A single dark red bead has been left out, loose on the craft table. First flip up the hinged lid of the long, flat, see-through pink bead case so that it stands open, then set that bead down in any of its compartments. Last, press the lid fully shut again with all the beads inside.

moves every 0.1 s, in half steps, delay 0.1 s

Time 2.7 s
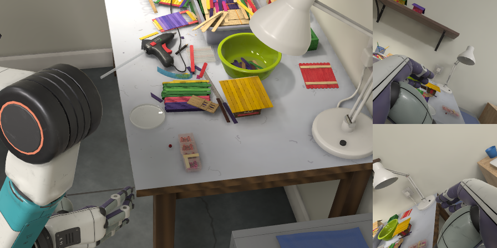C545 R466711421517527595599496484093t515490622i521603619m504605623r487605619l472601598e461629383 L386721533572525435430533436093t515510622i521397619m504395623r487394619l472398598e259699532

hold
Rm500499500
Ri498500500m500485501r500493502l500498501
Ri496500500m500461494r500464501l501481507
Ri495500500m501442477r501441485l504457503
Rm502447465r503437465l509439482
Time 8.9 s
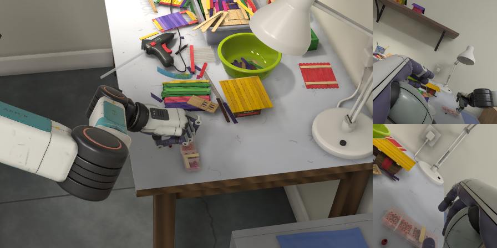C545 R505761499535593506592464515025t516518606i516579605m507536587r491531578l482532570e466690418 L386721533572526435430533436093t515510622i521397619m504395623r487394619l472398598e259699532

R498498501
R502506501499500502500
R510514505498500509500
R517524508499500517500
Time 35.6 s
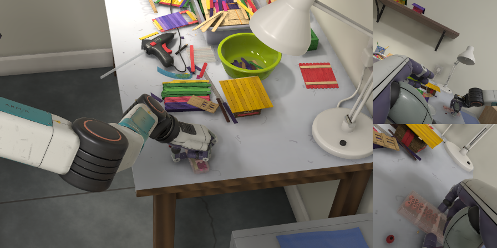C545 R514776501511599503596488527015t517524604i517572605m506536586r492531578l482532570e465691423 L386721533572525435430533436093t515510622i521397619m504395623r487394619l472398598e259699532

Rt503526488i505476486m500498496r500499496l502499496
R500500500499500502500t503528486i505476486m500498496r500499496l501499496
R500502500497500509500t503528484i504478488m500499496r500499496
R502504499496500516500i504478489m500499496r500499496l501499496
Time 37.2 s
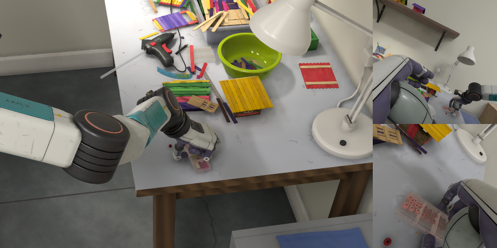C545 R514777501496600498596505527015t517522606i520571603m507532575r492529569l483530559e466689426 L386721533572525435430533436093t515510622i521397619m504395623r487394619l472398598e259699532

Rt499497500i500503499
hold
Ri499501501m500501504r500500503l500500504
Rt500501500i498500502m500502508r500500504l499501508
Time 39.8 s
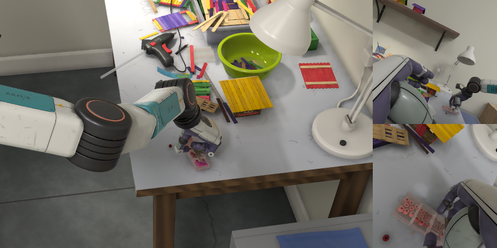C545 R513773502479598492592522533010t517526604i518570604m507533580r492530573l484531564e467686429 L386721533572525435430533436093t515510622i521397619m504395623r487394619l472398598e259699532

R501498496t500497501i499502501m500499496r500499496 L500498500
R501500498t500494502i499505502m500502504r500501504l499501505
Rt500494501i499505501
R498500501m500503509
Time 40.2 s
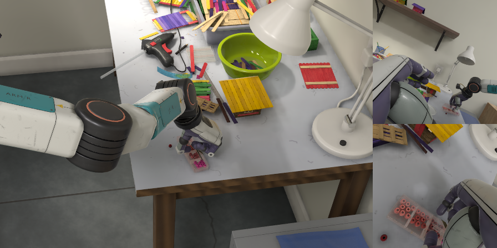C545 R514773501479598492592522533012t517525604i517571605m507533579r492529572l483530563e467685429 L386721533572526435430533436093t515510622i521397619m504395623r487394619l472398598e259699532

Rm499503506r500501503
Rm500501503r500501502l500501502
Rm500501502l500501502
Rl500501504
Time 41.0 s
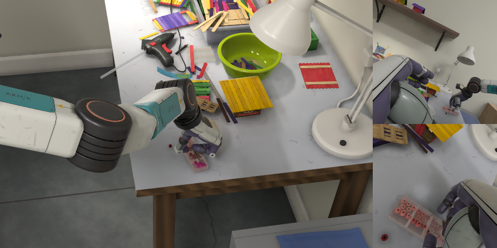C545 R514773501480598493592521533017t517522604i517574605m507536587r492531578l482532570e467686429 L386721533572525435430533436093t515510622i521397619m504395623r487394619l472398598e259699532

R506494507508494483500
R506494507507494481500
R503494503509496474500
R502492499512500469500
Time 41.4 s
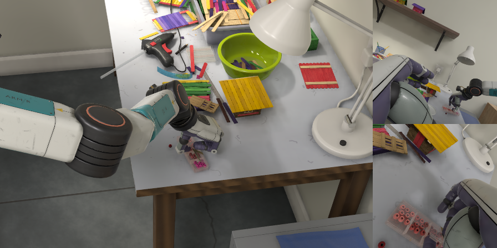C545 R515772503494600497592506538020t516521605i517575605m507536587r492531578l482532570e467686426 L386721533572525435430533436093t515510622i521397619m504395623r487394619l472398598e259699532

R500488500512500469500
R502484501512500471500
R504482501513500473500e499504484
R504482501511500474500
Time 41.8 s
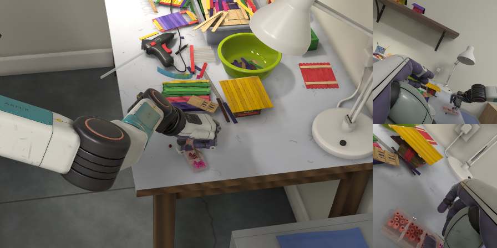C545 R517769504516598507591482537020t516520605i517575605m507536587r492531578l482532570e467688421 L386721533572525435430533436093t515510622i521397619m504395623r487394619l472398598e259699532

R507482504510500476500
R510484505508500479500
R512486505507500481500
R512488505506500486500
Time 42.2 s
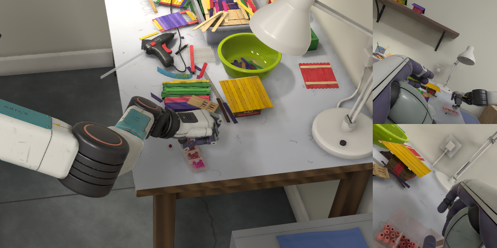C545 R519765505533593513586464536020t516520605i517575605m507536587r492531578l482532570e466689419 L386721533572525435430533436093t515510622i521397619m504395623r487394619l472398598e259699532

R511492503503500491500
R511496503503500495500
R512498505
R510500505
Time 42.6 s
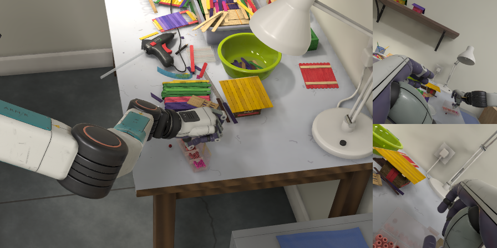C545 R522764506539591516584458534020t516520605i517575605m507536587r492531578l482532570e466690419 L386721533572525435430533436093t515510622i521397619m504395623r487394619l472398598e259699532

R509498503
R507498502
hold
R498500499
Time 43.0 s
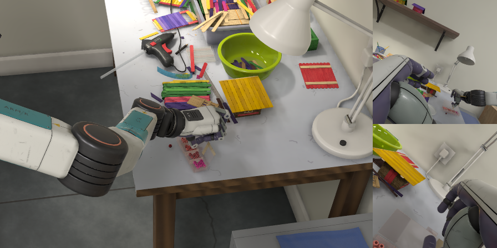C545 R524764507539591516584458535020t516520605i517575605m507536587r492531578l482532570e465691420 L386721533572526435430533436093t515510622i521397619m504395623r487394619l472398598e259699532

R485496490499496502500
R468492482496490507500
R457490481495488510500
R454492484493484512500
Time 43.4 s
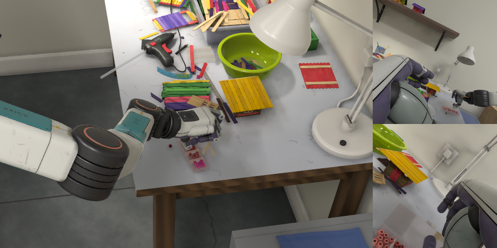C545 R519763504535592516584462539020t516520605i517575605m507536587r492531578l482532570e466689417 L386721533572525435430533436093t515510622i521397619m504395623r487394619l472398598e259699532

R449498488491480517500 L500500500
R446502493489476520500t500501499i500498500
R456510500487472519500t501505499i501495500
R473518506486472517500t501508499i501492500e509478508
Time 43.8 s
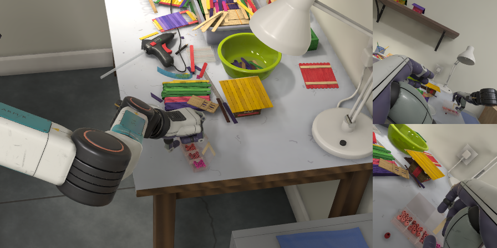C545 R507763502521597513580475555019t516521605i517575605m507536587r492531578l482532570e467684410 L386721533572525435430533436093t515510622i521397619m504395623r487394619l472398598e259699532

R480522510486472517500t501504499i500495500
R483526513486470517500t500502500i500495500
R483526513487472514500t500501500i500496500
R485522513489476512500
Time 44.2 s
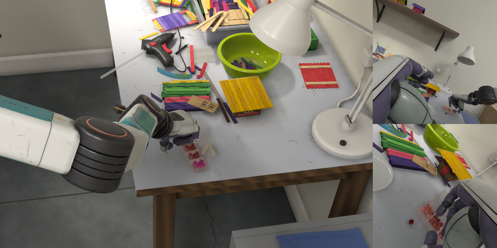C545 R502769504507600506568491573010t517526604i517568605m507536587r492531578l482532570e469680414 L386721533572525435430533436093t515510622i521397619m504395623r487394619l472398598e259699532

R488516510490482509500t500503500
R492510509493488506500t500501499i500498499
R497506503497494503500t501507497i502492496m500499497r500499497l500500498
Rt500501500i500500499m500501500r499500500l500501500
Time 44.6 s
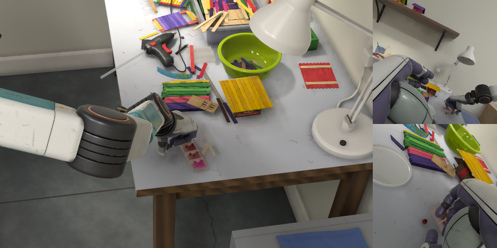C545 R500772506500600500559500581006t517529604i518565605m507536587r492531578l482532570e470679419 L386721533572525435430533436093t515510622i521397619m504395623r487394619l472398598e259699532

Rt500503499i500497499m500500499r500500499
Rt500499501i499504502m500501502r500500501
Rt500499501l500500501
hold
R500498500
R499498502
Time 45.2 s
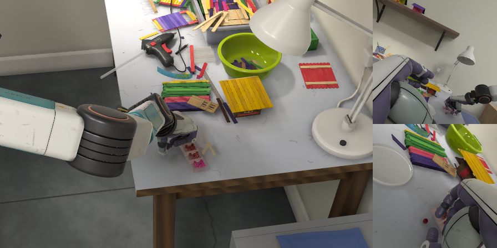C545 R500772506500600500559500581004t517531604i518564605m507536587r492531578l482532570e470679420 L386721533572525435430533436093t515510622i521397619m504395623r487394619l472398598e259699532

hold
hold
hold
R500500500500492500500
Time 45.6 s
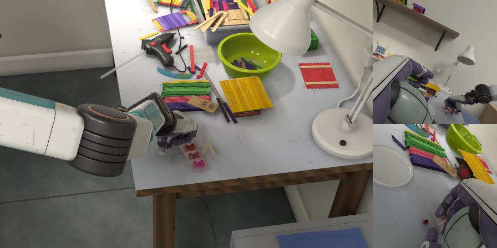C545 R500772506500600500559500581005t517531604i518564605m507536587r492531578l482532570e470679420 L386721533572525435430533436093t515510622i521397619m504395623r487394619l472398598e259699532

R499500502500484500500
R499500502500478500500
R499502502500472500500
R499502502501470502500
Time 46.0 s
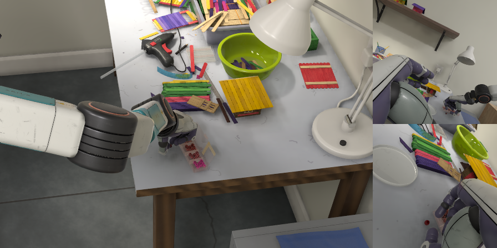C545 R500773507500600500550500587005t517531604i518564605m507536587r492531578l482532570e470677421 L386721533572525435430533436093t515510622i521397619m504395623r487394619l472398598e259699532

R499500504500472500500
R501500504500474500500e503490518
R499502502500476500500
R500504500500484500500
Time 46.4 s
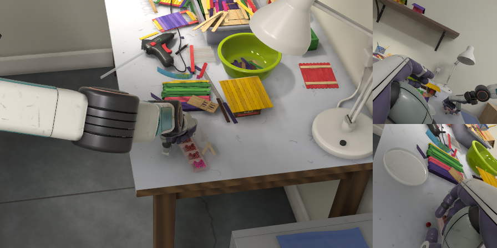C545 R499773508500600500530500595005t517531604i518564605m507536587r492531578l482532570e472673426 L386721533572525435430533436093t515510622i521397619m504395623r487394619l472398598e259699532

R500506500500490500500
R498510501
R498514501
R500512500
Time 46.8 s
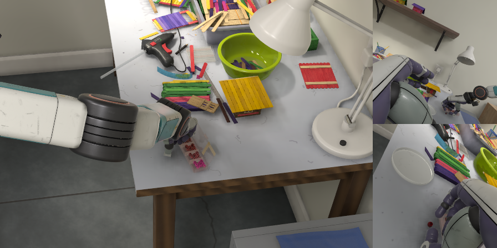C545 R499775508500600500522500598005t517531604i518564605m507536587r492531578l482532570e471677425 L386721533572525435430533436093t515510622i521397619m504395623r487394619l472398598e259699533

hold
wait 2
Rt500504500i500496500
Rt500505500i501495499
hold
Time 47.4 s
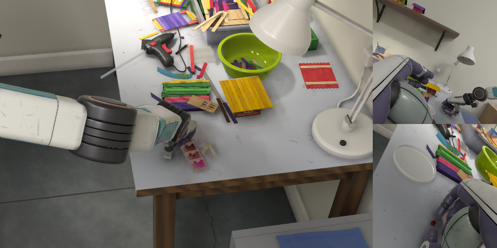C545 R499776508500600500522500598004t517531604i518564605m507536587r492531578l482532570e470679426 L386721533572526435430533436093t515510622i521397619m504395623r487394619l472398598e259699532

Rt500503500i501495499
Ri500495499
Rt500502500i500496499
Rt500502500i501495499
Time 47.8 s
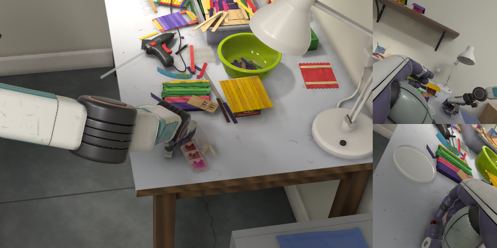C545 R499776508500600500522500598000t517536604i519557604m507536587r492531578l482532570e470679426 L386721533572525435430533436093t515510622i521397619m504395623r487394619l472398598e259699532

Rt500503500
Rt500504500
R499500498t500501499i500499499
Rt500501498i500497498m500499498r500500498l501500499
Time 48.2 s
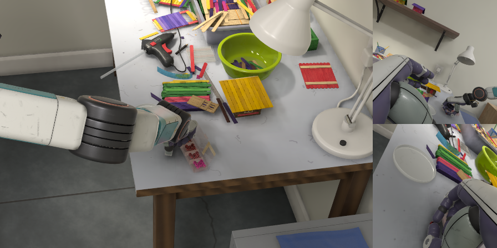C545 R499776508500600500522500598000t517538605i520554603m507536587r492531578l482532570e470678426 L386721533572525435430533436093t515510622i521397619m504395623r487394619l472398598e259699532

Rt501502497i501495496m500498496r500499496l501499496
R500496500m500498496l502499496
R500490500t501504498m500498496r500499496l502499496
R500486500500502500500t500504498m500498496r500499496l501499496
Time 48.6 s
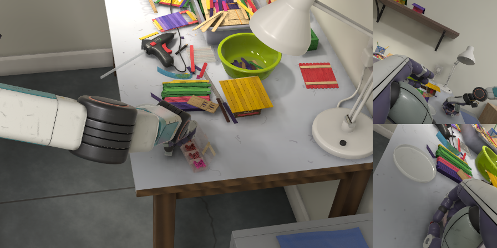C545 R499776508500600500522500598000t518538604i520554603m507535584r492530576l482532567e470678425 L386721533572525435430533436093t515510622i521397619m504395623r487394619l472398598e259699532

R498486499500504500500i500496498m500498496r500499496l501499496
R500482500500510500500m500499496r500499496l501499496
R500480500500516500500m500499496r500499496l501500497e506472500
R500482500500516500500
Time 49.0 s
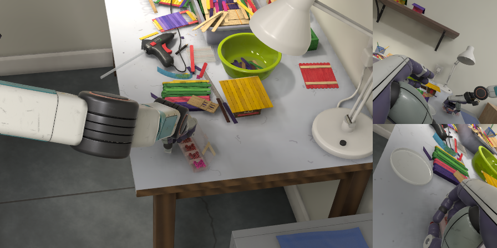C545 R499773508500600500526500597000t518538605i520552602m507533579r492529572l483530562e471674425 L386721533572525435430533436093t515510622i521397619m504395623r487394619l472398598e259699532

R499486498500514500500m500499496r500499496l500501499
R499490498
R498496501500504500500
Rt500505496i500498500m500501498r500500497l500500499
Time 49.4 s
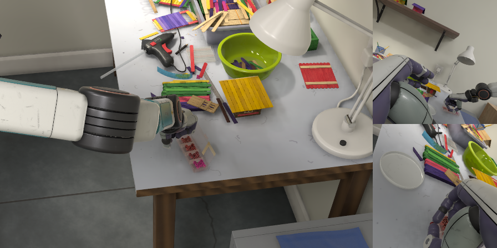C545 R499770508500600500535500594000t518538605i520552602m507532575r492528568l483531560e472672424 L386721533572525435430533436093t515510622i521397619m504395623r487394619l472398598e259699532

hold
hold
R501500496500504500500
R504500493503510497500
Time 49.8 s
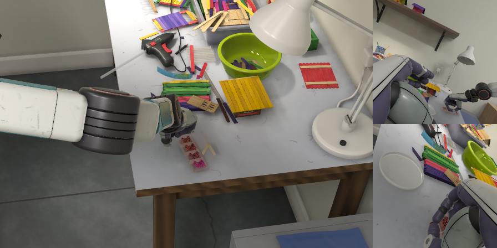C545 R499770508500600500536500593000t517538605i520553603m507533573r492528566l483531558e472672424 L386721533572525435430533436093t515510622i521397619m504395623r487394619l472398598e259699532

R507498488507516494500
R509498483508524491500
R512498484510530491500
R514498485511532488500
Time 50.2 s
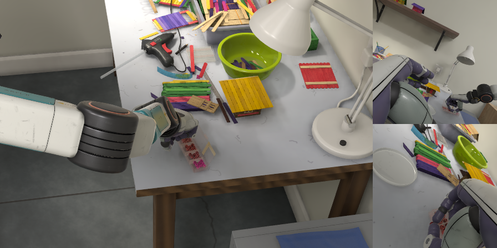C545 R501770505504600503547495588000t517538605i520553603m507533573r492528566l483531558e471677417 L386721532571526435430533436093t515510622i521397619m504395623r487394619l472398598e259699533

R516496485513532488500
R516496483513532488500
R515498481511532488500
R513498481511532488500e490518488
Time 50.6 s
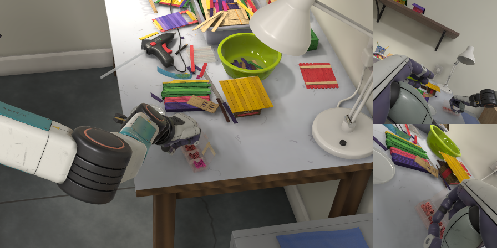C545 R505769502514599510566483574000t517538605i520553603m507533573r492528566l483531558e467684410 L386721533572526435430533436093t515510622i521397619m504395623r487394619l472398598e259699532

R513498481511532488500
R513498481511532488500
R513500481511532488500
R512500484511530488500
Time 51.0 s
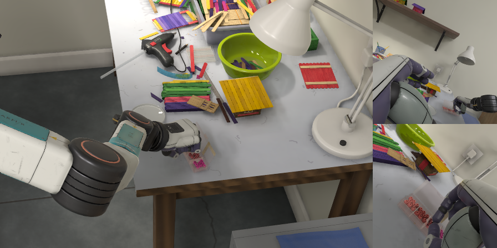C545 R508769498525596514579472554000t517538604i520553603m507533573r492528566l483531558e465688408 L386721533572525435430533436093t515510622i521397619m504395623r487394619l472398598e259699532

R509500487508524491500i501496497m500500499r500501498l501500501
R506498492505516494500
R503498497503510497500
R501500498501504498500
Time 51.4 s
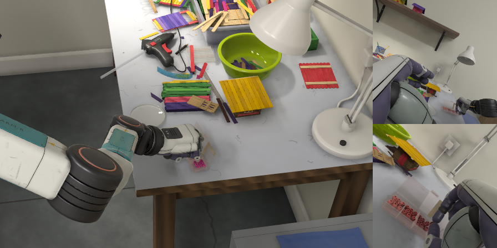C545 R511769496534593514585463537000t517538604i520553603m507533573r492529566l483531558e464692409 L386721533572525435430533436093t515510622i521397619m504395623r487394619l472398598e259699532

hold
hold
R500500500
R501508504499500502500
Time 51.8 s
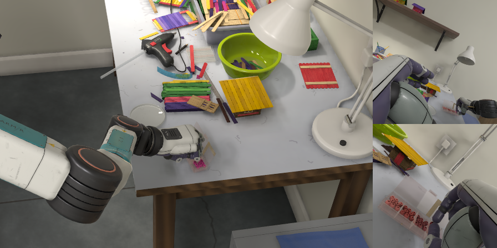C545 R511769496535593514586462535000t517538604i520553603m507533572r492529566l483531558e463693409 L386721533572525435430533436093t515510622i521397619m504395623r487394619l472398598e259699532

R502516506499502504500
R503518503499502502500
R501516502
hold
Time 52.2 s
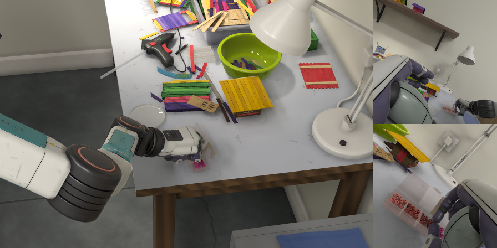C545 R511772496533593513587464535000t517538604i520553603m507533572r492529566l483531558e463694411 L386721533572525435430533436093t515510622i521397619m504395623r487394619l472398598e259699532

R498502499t500503498i500497498
R499502498t500501499i500499499r500500499l500500501
Rt500499500i501500500r500500501l500500499
Ri500501500r499500500l501500500
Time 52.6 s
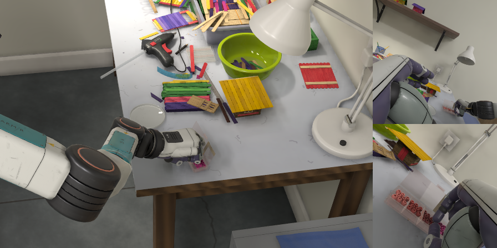C545 R511773496533593513587464535000t517538604i519554603m507533572r492529566l483531558e463695411 L386721533572525435430533436093t515510622i521397619m504395623r487394619l472398598e259699532

Rt500498501r500500499l501500500
Rt500497501r500500499
Rt500495502i499503501
Rt500491502i499507501m500501503r500500503l500500502
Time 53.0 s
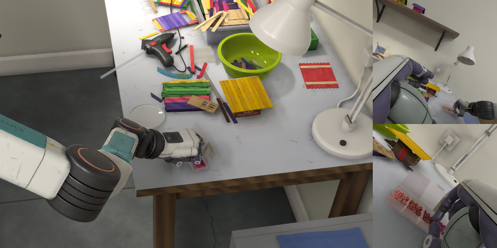C545 R511773496533593513587464535000t517538603i520555603m507533572r492529566l483531558e463695411 L386721533572525435430533436093t515510622i521397619m504395623r487394619l472398598e259699532

Rr499500503l499500505
Rt500495500m500500508r499502506
R501496502t500501499m500501506r499502506l499501509
R497482505t500504499r499502505l500501507
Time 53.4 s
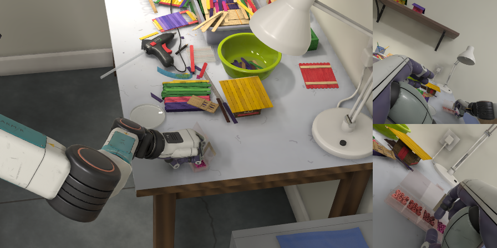C545 R511773496533593513587464535003t517529605i519561604m507534576r492529570l482531561e463695411 L386721533572525435430533436093t515510622i521397619m504395623r487394619l472398598e259699532

R496466507501500498500t500500499i499504501m499501505r500501503
R495460506502500499500t500498500i499505501m499501505r500501503
R497464505m499501505r500500502l500501502e512478497
R501478504l500501502
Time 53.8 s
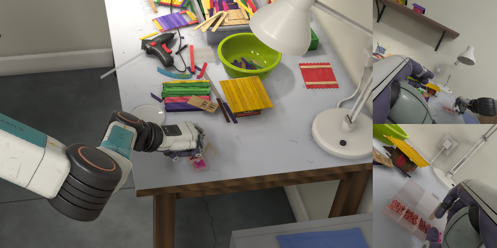C545 R510767498534593514586463535004t517531604i518564605m506534583r492531576l482531568e463693410 L386721533572525435431533436093t515510622i521397619m504395623r487394619l472398598e259699532

R502492499498500501500m500501502r500500501l500501502
hold
Rm500501501l500500502
R501500502t500498500i500501500
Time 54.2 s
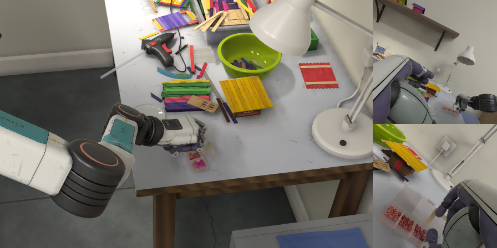C545 R511765498533593513587464535007t517529604i518567605m506536586r491532578l482532570e465690410 L386721533572525435430533436093t515510622i521397619m504395623r487394619l472398598e259699533

R513496515501500502500t500495500i500505500
R525492528499500502500t499492501i499508500
R533502528499500502500t499493501
R531514520
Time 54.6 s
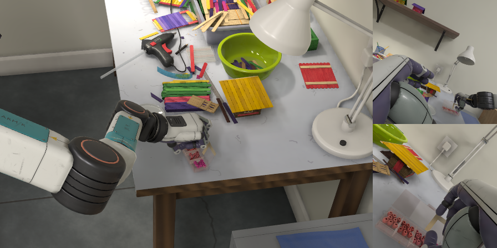C545 R514764501532594513587465535013t517525604i518571605m506536587r491532578l482532571e465691413 L386721533572526435430533436093t515510622i521397619m504395623r487394619l472398598e259699532

R512522507
R491524497
R479512492500500500500
R474496491499500502500
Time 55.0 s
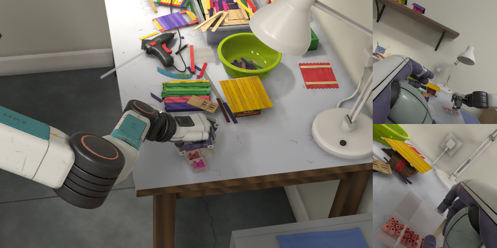C545 R516768503532594513587466535020t517521605i517575605m506536587r491532578l482532571e464694416 L386721533572526435430533436093t515510622i521397619m504395623r487394619l472398598e259699532

R476492488499500504500
R476496488499500504500
R474500489497500505500
R474504489497500505500
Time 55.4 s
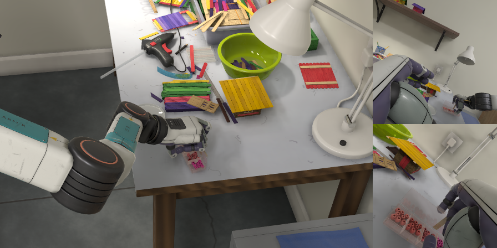C545 R511768501529595512588468535020t517521605i517575605m506536587r491532578l482532571e464693413 L386721533572525435430533436093t515510622i521397619m504395623r487394619l472398598e259699532

R476510490497500505500
R479514492497500505500
R481518493497500505500
R486518494499500504500
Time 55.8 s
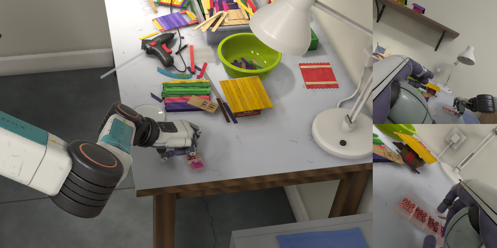C545 R506770499526596510589472536020t517521605i517575605m506536587r491532578l482532571e464693412 L386721533572525435430533436093t515510622i521397619m504395623r487394619l472398598e259699532

R491516497499500504500
R495514497499500504500e502498506
R498512499499500504500
R498510499499500502500
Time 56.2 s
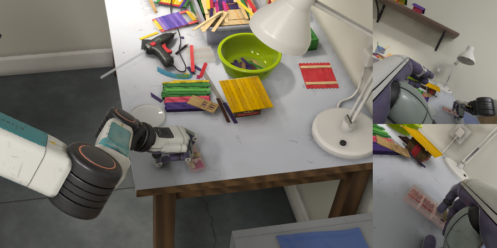C545 R503774498522597509590476536020t517521605i517575605m506536587r491532578l482532571e463694412 L386721533572525435430533436093t515510622i521397619m504395623r487394619l472398598e259699532

Ri500501500
hold
R498508499499500502500
hold
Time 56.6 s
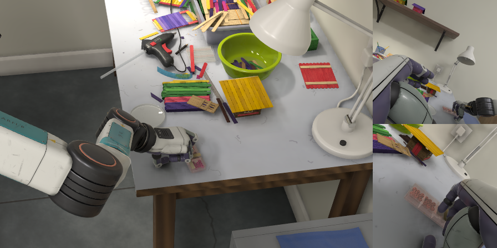C545 R503774498522597509590476536020t517521605i517575604m506536587r491532578l482532571e463693412 L386721533572525435430533436093t515510622i521397619m504395623r487394619l472398598e259699532

Ri499500502
R499504498i499499502
R500490500
R502474499t499498501i499501502
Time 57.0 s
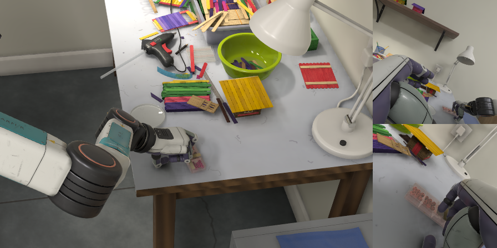C545 R503774498522597509590477536020t517521605i517576605m506536587r491532578l482532571e463693412 L386721533572525435430533436093t515510622i521397619m504395623r487394619l472398598e259699532

R506462498501500496500t499496501i499503500
R509458495505500488500t500497501i500503499
R513452494507500481500
R518448490508500477500
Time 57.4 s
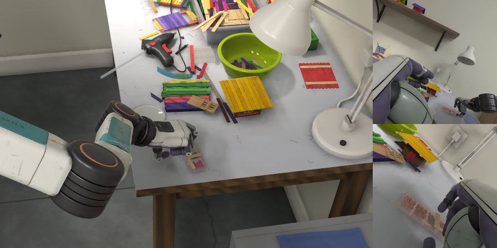C545 R504767498525596510589473536024t516518606i516578606m506536587r491532578l482532571e464691410 L386721533572525435430533436093t515510622i521397619m504395623r487394619l472398598e259699532

R513456494509500481500
R509470495506500486500
R504486499
hold
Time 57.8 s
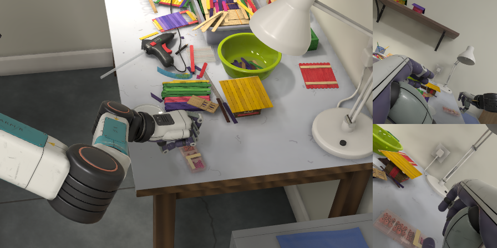C545 R507758497538591516584459534025t516518606i516579605m506536587r491532578l482532571e465689406 L386721533572525435430533436093t515510622i521397619m504395623r487394619l472398598e259699532

hold
hold
hold
hold
